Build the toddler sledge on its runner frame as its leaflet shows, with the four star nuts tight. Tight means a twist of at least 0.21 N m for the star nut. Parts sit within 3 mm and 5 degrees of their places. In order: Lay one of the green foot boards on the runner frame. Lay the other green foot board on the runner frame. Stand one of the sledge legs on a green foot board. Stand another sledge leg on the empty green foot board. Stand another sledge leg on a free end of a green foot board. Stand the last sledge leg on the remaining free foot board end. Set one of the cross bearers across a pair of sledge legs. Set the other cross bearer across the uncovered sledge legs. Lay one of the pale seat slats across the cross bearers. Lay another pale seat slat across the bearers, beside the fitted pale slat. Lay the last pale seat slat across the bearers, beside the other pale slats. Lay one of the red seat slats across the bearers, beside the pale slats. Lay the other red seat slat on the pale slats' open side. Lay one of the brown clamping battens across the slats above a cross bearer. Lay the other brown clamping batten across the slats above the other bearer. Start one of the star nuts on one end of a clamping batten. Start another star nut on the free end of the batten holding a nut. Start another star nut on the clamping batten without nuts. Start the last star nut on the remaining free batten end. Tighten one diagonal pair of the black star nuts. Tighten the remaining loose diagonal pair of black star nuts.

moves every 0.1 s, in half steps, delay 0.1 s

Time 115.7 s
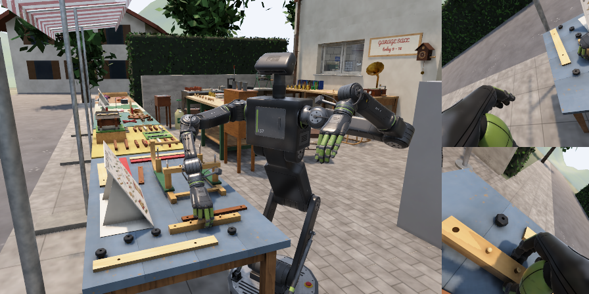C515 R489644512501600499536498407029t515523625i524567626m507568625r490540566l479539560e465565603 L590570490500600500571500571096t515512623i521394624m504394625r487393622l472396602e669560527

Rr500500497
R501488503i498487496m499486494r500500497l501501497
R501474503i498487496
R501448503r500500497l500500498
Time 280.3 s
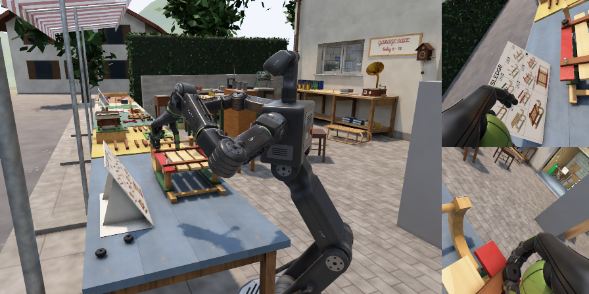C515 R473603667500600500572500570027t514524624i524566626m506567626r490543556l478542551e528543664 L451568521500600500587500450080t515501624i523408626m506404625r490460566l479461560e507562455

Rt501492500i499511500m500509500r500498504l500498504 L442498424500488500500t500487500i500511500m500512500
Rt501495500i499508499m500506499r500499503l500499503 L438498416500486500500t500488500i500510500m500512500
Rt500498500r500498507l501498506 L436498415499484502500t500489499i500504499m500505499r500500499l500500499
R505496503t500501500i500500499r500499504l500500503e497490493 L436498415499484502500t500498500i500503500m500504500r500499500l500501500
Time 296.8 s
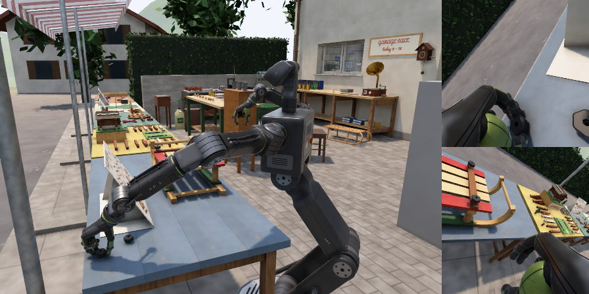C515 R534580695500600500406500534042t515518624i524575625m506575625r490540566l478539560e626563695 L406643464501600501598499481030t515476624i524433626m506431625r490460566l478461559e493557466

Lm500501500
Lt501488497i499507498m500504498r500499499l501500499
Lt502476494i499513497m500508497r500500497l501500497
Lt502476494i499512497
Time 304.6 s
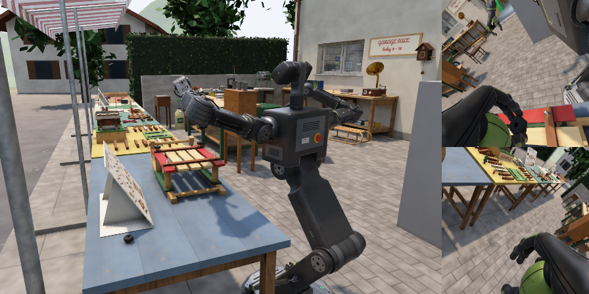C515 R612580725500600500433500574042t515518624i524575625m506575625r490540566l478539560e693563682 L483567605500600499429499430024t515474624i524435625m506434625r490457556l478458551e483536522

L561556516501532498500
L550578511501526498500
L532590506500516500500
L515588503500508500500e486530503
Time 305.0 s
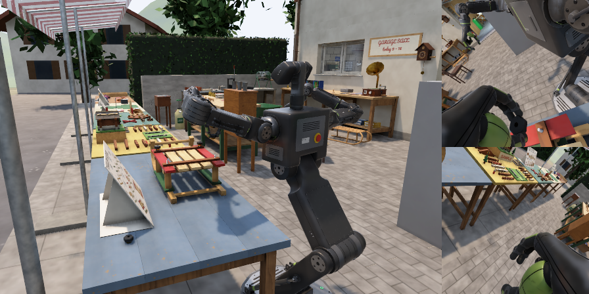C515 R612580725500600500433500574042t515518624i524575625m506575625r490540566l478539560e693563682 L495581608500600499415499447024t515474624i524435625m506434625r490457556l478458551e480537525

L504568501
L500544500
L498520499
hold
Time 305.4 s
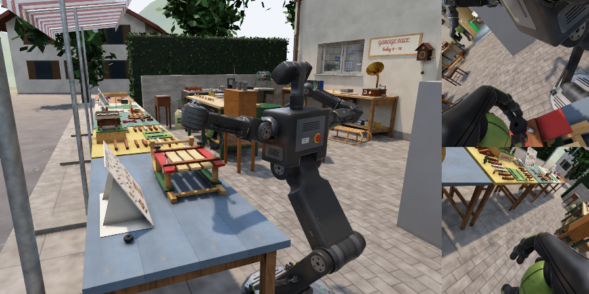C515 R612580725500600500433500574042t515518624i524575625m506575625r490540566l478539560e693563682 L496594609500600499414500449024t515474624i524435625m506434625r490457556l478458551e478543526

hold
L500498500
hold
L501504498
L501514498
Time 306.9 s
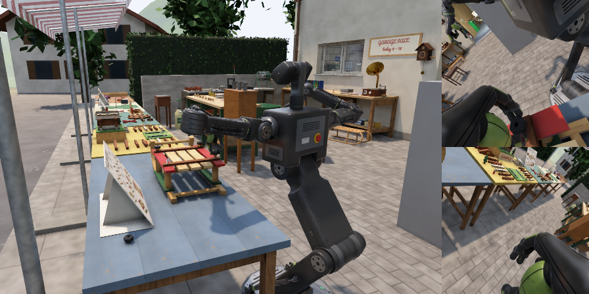C515 R612580725500600500433500574042t515518624i524575625m506575625r490540566l478539560e693563682 L496600608500600500414500449025t516474624i524435626m506434625r490457556l478458551e477548525

L497500498
L498500499
L498500499
hold
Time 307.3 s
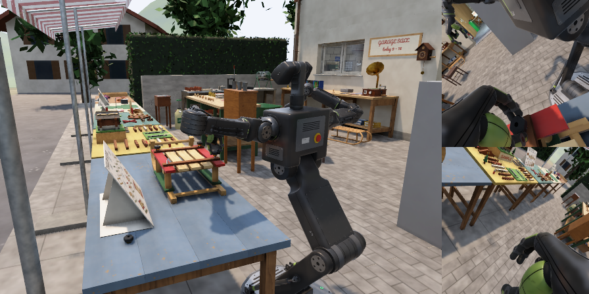C515 R612580725500600500433500574042t515518624i524575625m506575625r490540566l478539560e693563682 L496600608500600500414500449025t516474624i524435626m506434625r490457556l478458551e477548525

hold
L498504499
L498508499
L498510499
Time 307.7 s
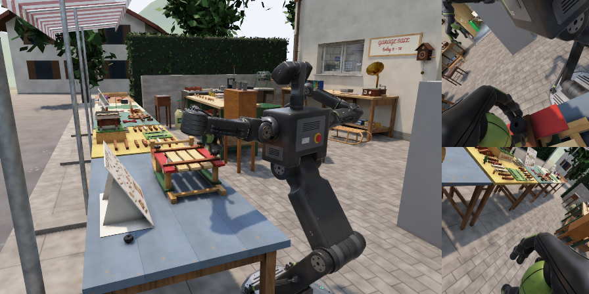C515 R612580725500600500433500574042t515518624i524575625m506575625r490540566l478539560e693563682 L496600608500600500414500449025t516474624i524435626m506434625r490457556l478458551e477548525

L498510499500504500500e501482510
L498506499499526502500e495456530
L498504499499548502500
L499504502498570499500
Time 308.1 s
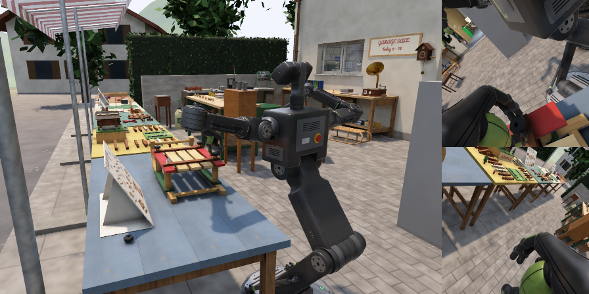C515 R612580725500600500433500574042t515518624i524575625m506575625r490540566l478539560e693563682 L496602608499600500408499460024t516474624i523435626m506434625r490457556l478458551e477544527

L499504502500586500500
L502504501500596500500
L502504501500596500500
L502504501500596500500e496462593
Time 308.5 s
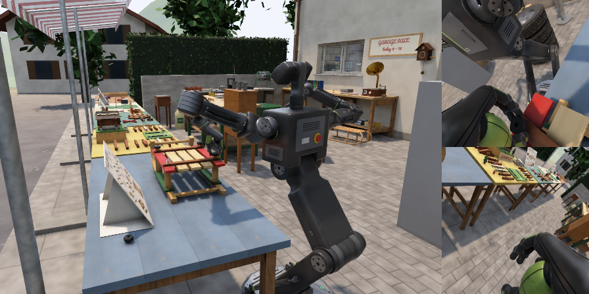C515 R612580725500600500433500574042t515518624i524575625m506575625r490540566l478539560e693563682 L496601608499600500402499522024t518474624i523435626m506435625r490457556l478458551e473533545

L502504501500596500500t500470488m500511495
L502504501500596500500
L502504501500596500500
L502504501498596499500
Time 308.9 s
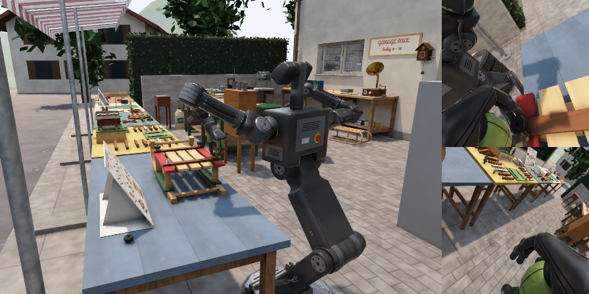C515 R612580725500600500433500574042t515518624i524575625m506575625r490540566l478539560e693563682 L496601608499600500439499579024t518474624i524435626m506435624r490457556l478458551e473526562

L504504501498596499500
L504504501501596498500
L503504502501594498500
L504504501500564500500t499471489i497519493m500511496
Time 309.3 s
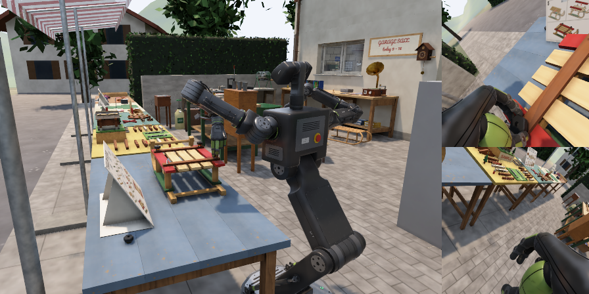C515 R612580725500600500433500574042t515518624i524575625m506575625r490540566l478539560e693563682 L495601608500600500505500600024t518473624i524434626m506434624r490457556l478458551e474523572

L504504501500528500500
hold
hold
R501488498 Lt499482495i498512497m500507498
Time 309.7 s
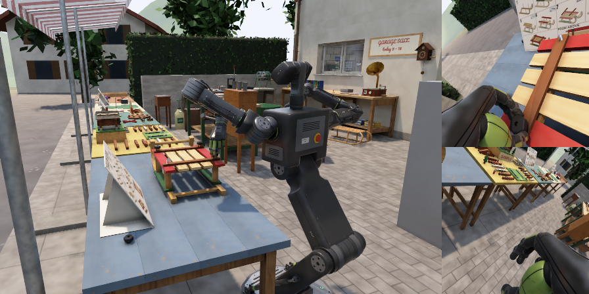C515 R612580725500600500433500574042t515518624i524575625m506575625r490540566l478539560e693563682 L495601608499600500525500597025t517473624i523434626m507433624r490457556l478458551e475522574

R501476498 Lt500497500i500502500m500501500
R501460498 Lt500502500i500498500m500499500
R501452498 Lt500504500i500497500m500497500
R501456498 Lt500508500i499492500m500493500r500501501l500501501
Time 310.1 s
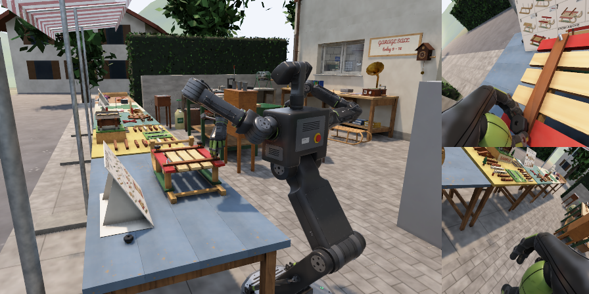C515 R612574725500600500433500574042t515518624i524575625m506575625r490540566l478539560e692562683 L496602608499600500525500597029t518475624i524431626m507431625r490457556l478458551e475522574

R502468497 Lt499509500i500491499m499490500r500501502
R502486497 Lt498506500m499493500r500500505l501502505
R502500497 L499496497t498502500i500498499m499498500r500501504l501501504
L499482497i500501500r500501507
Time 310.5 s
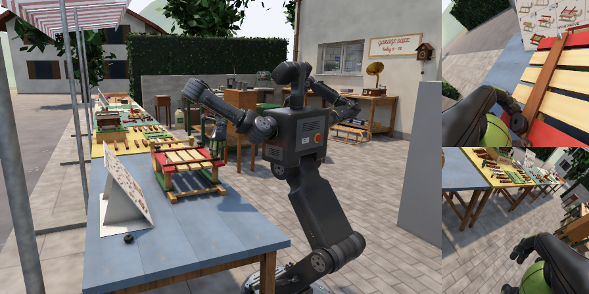C515 R613569725500600500433500574042t515518624i524575625m506575625r490540566l478539560e691559684 L496602608500600500525500597046t516483624i524422625m506422625r490458559l478460554e475523574

R501502496 L499464497l500500502
L499440494501496498500r500501504
L497428491501494498500r500500502l500500502
R499496497 L492440483500486500500
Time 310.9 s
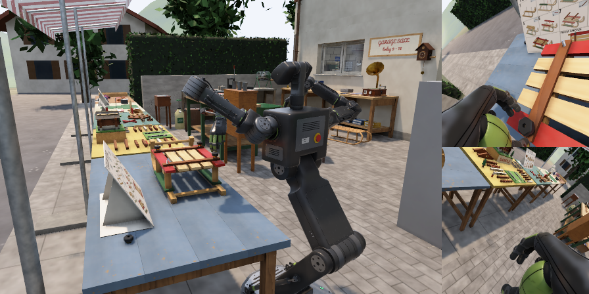C515 R613570725500600500433500574042t515518624i524575625m506575625r490540566l478539560e691559684 L496593608500600501523499597045t515483624i523424625m506423625r490460565l478461557e477520571

L488462475500478500500l501500502
L480482468500470500500
L478494464499464502500
L476498463499460502500l500500501
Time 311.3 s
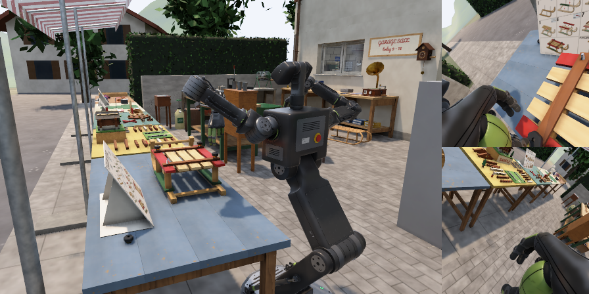C515 R613570725500600500433500574042t515518624i524575625m506575625r490540566l478539560e691559684 L493586603500600501506499600045t515483624i523424625m506423625r490460566l479461559e477519562

L478498461500462500500
L478500461500462500500
L478500461500462500500
L478498461500462500500e502522449
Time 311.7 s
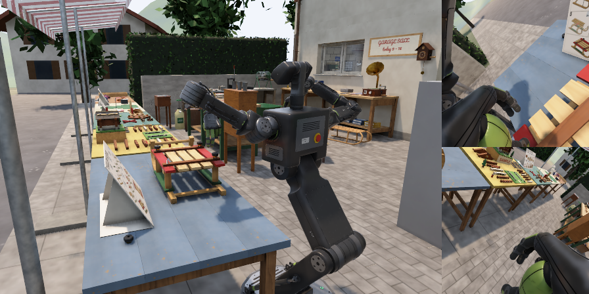C515 R613570725500600500433500574042t515518624i524575625m506575625r490540566l478539560e691559684 L488586595500600501477499597045t515483624i523424625m506423625r490460566l478461559e476524551

L478498461499462502500e512508453
L478498461499462502500e517500456
L479498462500462500500e520496458
L479498462500462500500e524490460
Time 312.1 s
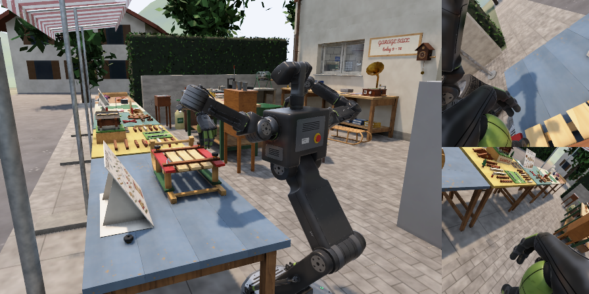C515 R613569725500600500433500574042t515518624i524575625m506575625r490540566l478539560e691559684 L483586587500600501450499587045t515483624i523424625m506423625r490460566l478461559e478527540

L476498463499462502500e526488464
L476498463499462502500e525492466
L479498462500462500500e526490467
L479498462500462500500e524496468
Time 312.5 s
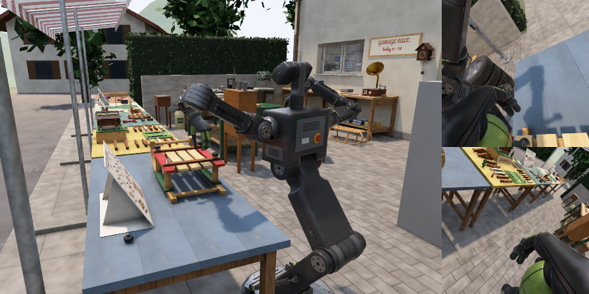C515 R613570725500600500433500574042t515518624i524575625m506575625r490540566l478539560e691559684 L479586580500600500428499569045t515483624i523424625m506423625r490460566l478461559e483526532

L478498461499462502500e521504468
L479498462500462500500e519508467
L479498462500462500500e521502471
L478498464499462502500e521498475
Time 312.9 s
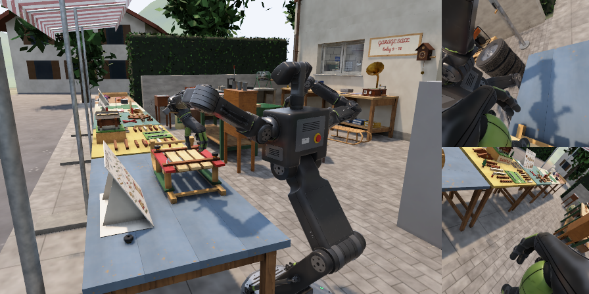C515 R613569724500600500433500574042t515518624i524575625m506575625r490540566l478539560e691559684 L474586572500600501411500546045t515483624i523424625m506423625r490460566l478461559e488526524

L478498464499462502500e523494479
L479498462500462500500e524492482
L479498462500462500500e523492484
L478498464500464500500e522492485
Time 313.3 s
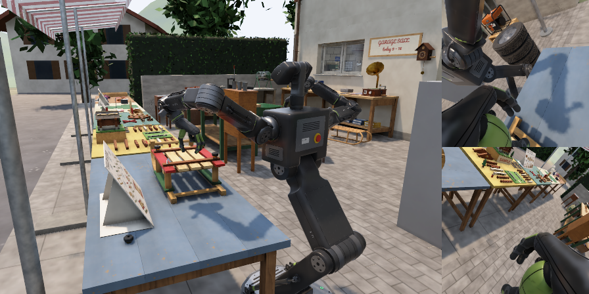C515 R613570724500600500433500574042t515518624i524575625m506575625r490540566l478539560e691559684 L469586564500600500402500518045t515483624i523424625m506423625r490460566l478461559e493525519

L478498464499464502500e520492487
L478498464499462502500e519492489
L479498462500462500500
L479498462500462500500e515506484
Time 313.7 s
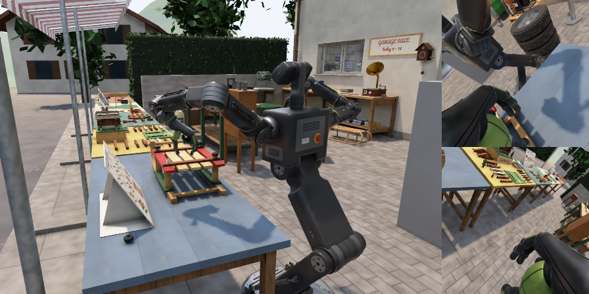C515 R613569724500600500433500574042t515518624i524575625m506575625r490540566l478539560e691559684 L465586556500600500400499490045t515483624i523424625m506423625r490460566l478461559e497524516

L480498465500462500500
L480498465500462500500
L478498464499462502500
L478498464499462502500
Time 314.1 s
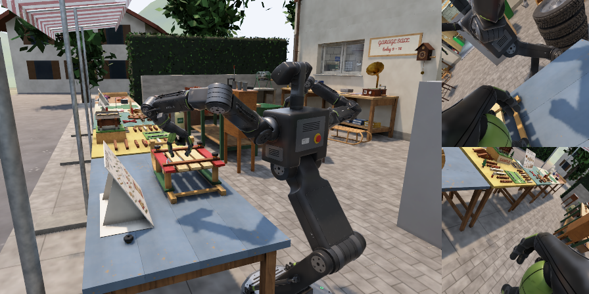C515 R613569724500600500433500574042t515518624i524575625m506575625r490540566l478539560e691559684 L460586548500600500407500462045t515483624i523424625m506423625r490460566l478461559e501524513

L480498465500464500500e511494495
L480498465500464500500e509492497
L478498464500462500500e510508488
L478498464500462500500e512520479
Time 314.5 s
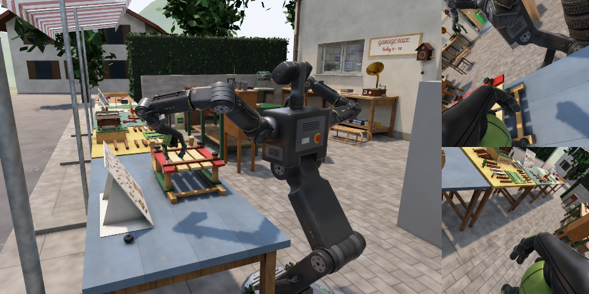C515 R613569724500600500433500574042t515518624i524575625m506575625r490540566l478539560e691559684 L455586540500600500422500438045t515483624i523424625m506423625r490460566l478461559e503524511

L481500464500462500500e511526476
L481500464499462502500e513524477
L480498465500462500500e512526479
L480496465500462500500e509526479
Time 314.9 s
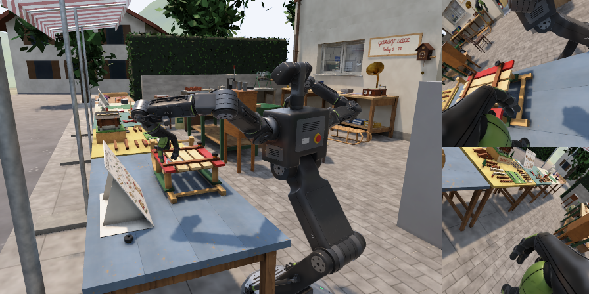C515 R613569724500600500433500574042t515518624i524575625m506575625r490540566l478539560e691559684 L451586533500600500442500418045t515483624i523424625m506423625r490460566l478461559e505529507

L480498465500462500500e510526481
L480500465500462500500e511522483
L480498465500462500500e511524483
L480498465499462502500e510530481
